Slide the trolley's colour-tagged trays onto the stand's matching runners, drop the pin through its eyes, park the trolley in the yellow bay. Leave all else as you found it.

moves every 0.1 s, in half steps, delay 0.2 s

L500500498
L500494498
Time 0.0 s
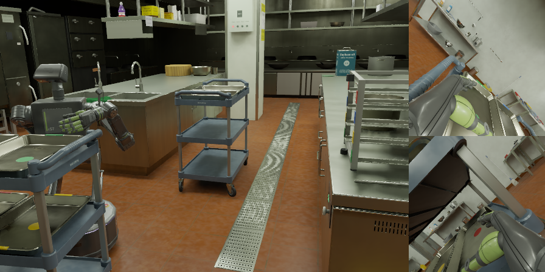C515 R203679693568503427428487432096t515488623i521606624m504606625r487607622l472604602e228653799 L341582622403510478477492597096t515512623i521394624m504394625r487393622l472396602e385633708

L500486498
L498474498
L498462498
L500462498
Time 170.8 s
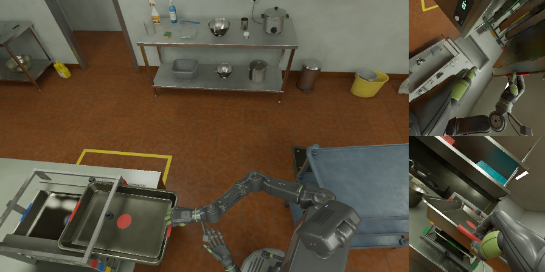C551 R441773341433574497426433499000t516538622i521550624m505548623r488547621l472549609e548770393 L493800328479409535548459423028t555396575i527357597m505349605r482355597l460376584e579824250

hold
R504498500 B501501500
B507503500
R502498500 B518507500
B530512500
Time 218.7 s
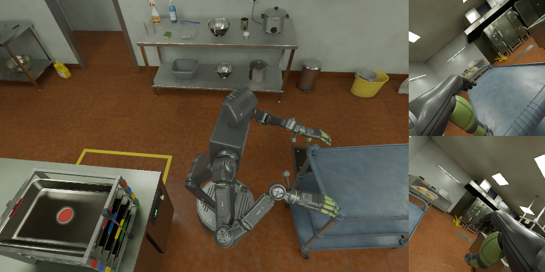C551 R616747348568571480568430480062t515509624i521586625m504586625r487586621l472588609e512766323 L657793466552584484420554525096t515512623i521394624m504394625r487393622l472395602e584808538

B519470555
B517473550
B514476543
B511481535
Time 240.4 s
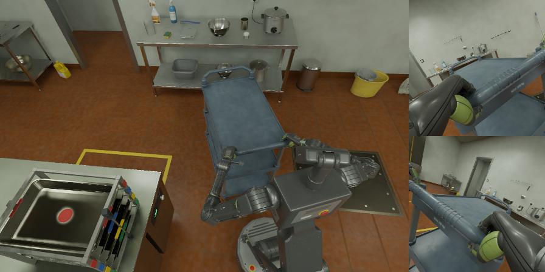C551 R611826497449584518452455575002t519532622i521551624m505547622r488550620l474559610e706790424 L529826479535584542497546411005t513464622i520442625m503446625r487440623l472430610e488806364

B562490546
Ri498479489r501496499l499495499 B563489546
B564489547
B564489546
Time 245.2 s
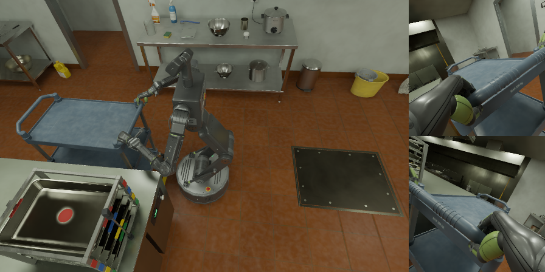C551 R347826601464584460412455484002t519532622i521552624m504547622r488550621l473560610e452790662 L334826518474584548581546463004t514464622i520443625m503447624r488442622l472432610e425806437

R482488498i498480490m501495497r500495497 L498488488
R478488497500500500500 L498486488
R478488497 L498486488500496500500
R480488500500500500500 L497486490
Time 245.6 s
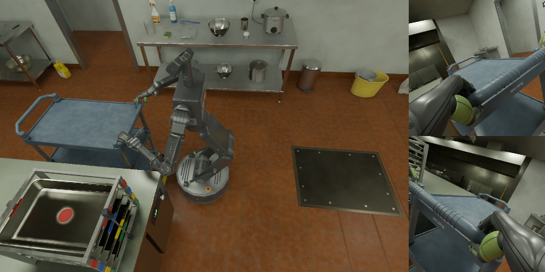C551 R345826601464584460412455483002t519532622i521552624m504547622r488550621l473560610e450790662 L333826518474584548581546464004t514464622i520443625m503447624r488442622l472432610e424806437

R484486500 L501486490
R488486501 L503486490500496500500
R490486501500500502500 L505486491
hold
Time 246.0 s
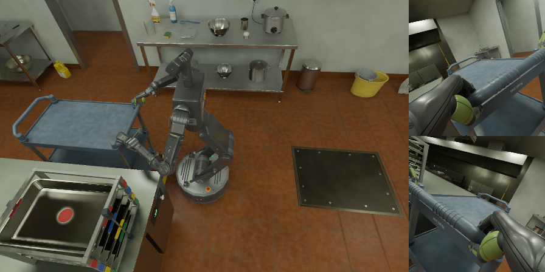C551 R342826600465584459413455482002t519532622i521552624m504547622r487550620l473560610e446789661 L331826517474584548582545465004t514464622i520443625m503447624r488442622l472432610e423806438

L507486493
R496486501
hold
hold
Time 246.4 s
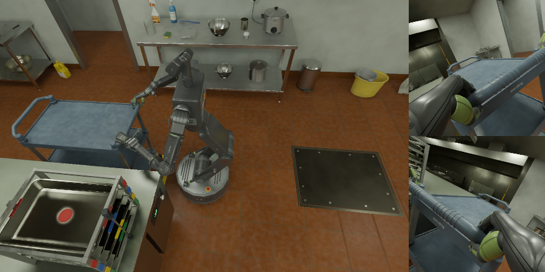C551 R341826600465584459413454481002t519532622i521552624m504547622r487550620l473560610e445789661 L330826517473584547582545466004t514464622i520443625m503447624r488442622l472432610e423806438

Rt502522492i499489496m500498499r501497499l499497499 L509484491t503480492i500513495m501505497r500504499l500502500
R498484504t500499500i500499500m500499500r500499500l500499500 Lt500499500i500501500m500501500r500501500l500500501
Rt500498500i500502500m500502500r500502500l500502500 L509482491t500502500i500498500m500498500r500498500l500498500
R500484504t500498500i500503500m500504500r499505500l500503500 Lt500503500i500497500m500496500r500496499l500496500
R502486502t499494500i500515500m499519501r499519501l500509500 L509484491t501509500i500491499m500487499r500490499l500492499
R502488500t497480500i500524501m499535502r498534500l499520500 L507488491498498502500t501524501i500478499m500474498r500475498l500481499
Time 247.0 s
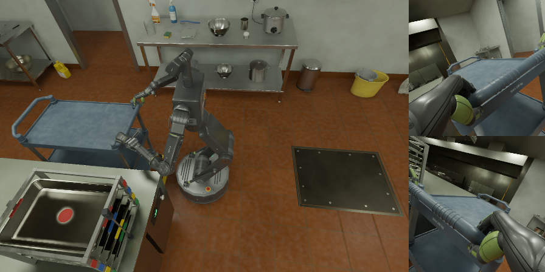C551 R340825600465584459413454482008t519527623i521553624m504548623r487550621l473560610e445789661 L330825517474584547582545466010t513467623i520440625m502444626r487440623l472431610e423806438

R502490500t496477500i500525501m500529501r500528500l499516500 Lt502527500i501475498m501475497r500477497l500487500
Rt496481500m501518501r501515499l500514499 L503500494t501518501i501483500m502482499r501485498l500493499
R502500500t498498500i500508500m501504500r502503500l500508499 Lt500503500i501496500m501496500r501498500
R502498500t499507501 L502500498t500495500i500503501m501502501r500503501
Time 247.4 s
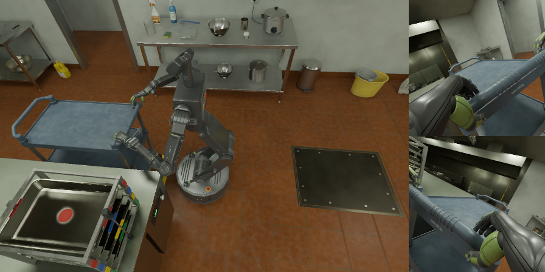C551 R340823600464584459413454482052t517510624i521575625m503579625r486580622l472578610e444788661 L331823515472584547582546466053t515488624i520420625m502420624r487418622l472414610e423805437

L504498499t500495500
R504494500 L504494497m500502501
R508488503 L507488495
R509480507 L509480491
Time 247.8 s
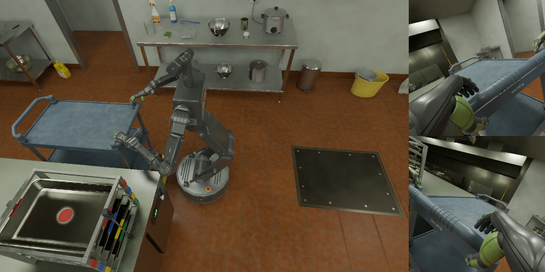C551 R340823601464584459413454482059t515509625i521583625m504583625r488583622l472585609e444788662 L331823515472584546582546466059t515490624i521416625m504416625r487416622l472414609e423805437

R514468514 L512468483
R520456519 L515458478
R523448523 L518448472
R527440526 L520442468
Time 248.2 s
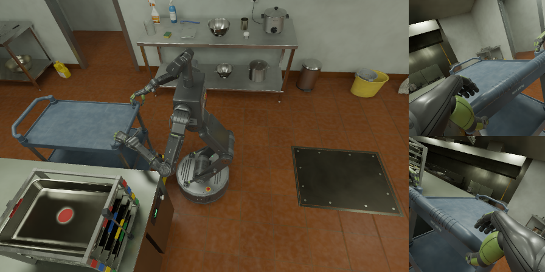C551 R342819603464584459413454482057t515510625i521583625m504583625r488583622l472586609e446785664 L333819513472584546582545466058t515490624i521417625m504417625r487416622l472414609e424803434

R531432528 L525434465
R535430528 L527430463
R529442524 L522442468
R520460515 L515460480
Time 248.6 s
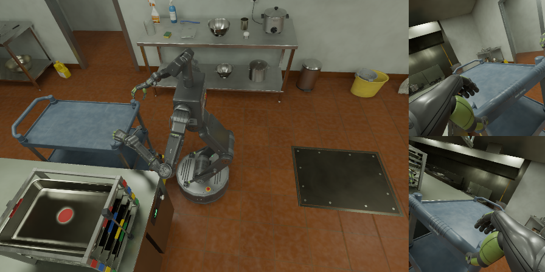C551 R347809607464584459413454482057t515510625i521583625m504583625r488583622l472586609e452774670 L336808507472584546582546467058t515490624i521417625m504417625r487416622l472414609e426795426

R509480507 L507480491
R502492502
hold
hold
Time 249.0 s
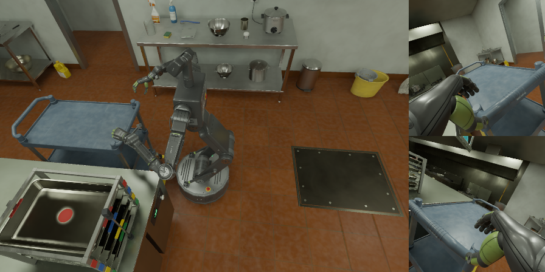C551 R352798612464584459413454482057t515510625i521583625m504583625r488583622l472586609e456765672 L340797501472584546582546467058t515490624i521417625m504417625r487416622l472414609e428788421

hold
hold
hold
hold
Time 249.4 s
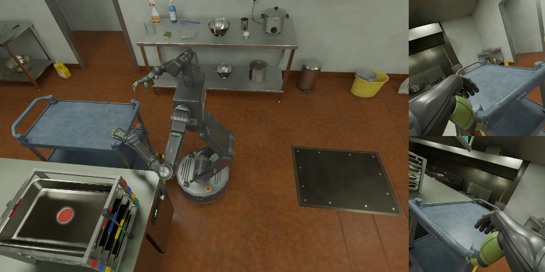C551 R352798612465584459413454482057t515510625i521583625m504583625r488583622l472586609e456765672 L340798502472584547582546467058t515490624i521417625m504417625r487416622l472414609e428788421

hold
hold
hold
hold
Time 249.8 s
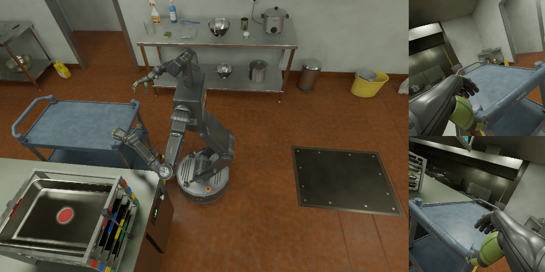C551 R352798612465584459413454482057t515510625i521583625m504583625r488583622l472586609e456765672 L340798501472584547582546466058t515490624i521417625m504417625r487416622l472414609e428788421

hold
hold
hold
hold
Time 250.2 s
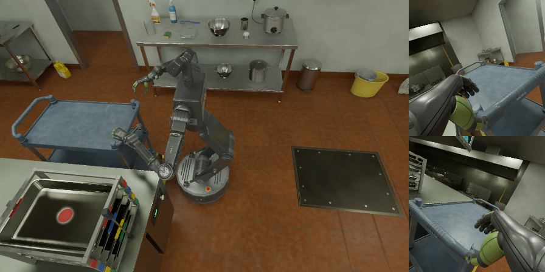C551 R352798612465584459413454482057t515510625i521583625m504583625r488583622l472586609e456765672 L340798502472584547582546467058t515490624i521417625m504417625r487416622l472414609e428788421

done
